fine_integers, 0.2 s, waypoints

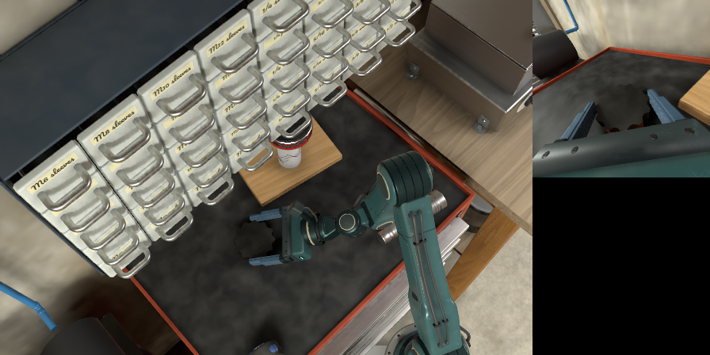R 429 84 19, 63 68 -38, 74 -68 0, 89. Camera 23 298 1277, 36 -24 -90, -67 -74 -7
42856,8403,1892,-20955,-9206,-14102,8931

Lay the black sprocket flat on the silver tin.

42854,8405,2694,-20976,-9204,-14089,7932
